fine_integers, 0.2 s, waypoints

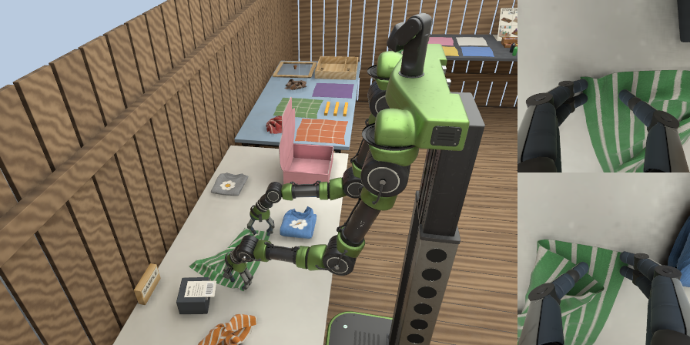R 563 -165 17, 0 0 -100, -96 -29 0, 44, tips 0 -31 145, 12 31 146, -12 31 146. L 585 137 17, 0 0 -100, 95 -31 0, 44, tips 0 31 145, 12 -31 146, -12 -31 146. Base. Camera 152 1161 1299, 24 -79 -56, -97 -24 -7
56338,-16485,1725,25229,-18666,25,4423,0,-3067,14542,1152,3081,14643,-1152,3052,14636,58484,13723,1710,25453,18403,-28,4411,0,3064,14527,1151,-3056,14625,-1152,-3057,14623,0,0,0

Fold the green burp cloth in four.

56036,-16524,1343,25253,-18696,43,1040,0,-876,13829,1151,1294,14238,-1151,1270,14231,58140,13859,1327,25433,18390,-26,889,0,818,13814,1151,-1215,14220,-1151,-1265,14217,-1,-16,3
